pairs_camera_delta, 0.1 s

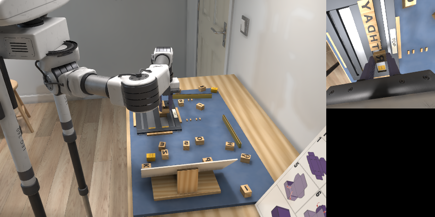R 9 -5 1211, 3 86 50, 99 -10 12, 29. Base. Camera 677, -3 -86 -50

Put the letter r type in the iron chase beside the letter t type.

position x=-8 y=+14 z=+1 rotation rx=+0.3 ry=+1.1 rz=+1.0 grip=-6 | base forward=+0 left=+0 turn_left=+0.0
